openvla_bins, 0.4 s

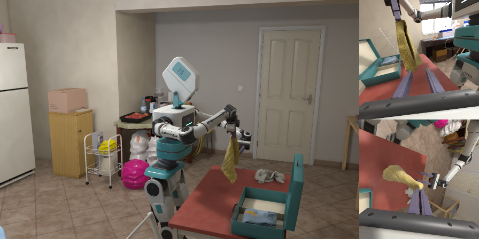R 351 103 2048, 23 59 77, 26 -80 54, 4. L 383 245 2240, -51 42 -75, -85 -11 52, 45. Base. Camera 895, 0 -98 -21

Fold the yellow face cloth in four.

128 128 128 128 128 128 0 126 132 97 128 173 138 89 128 128 128
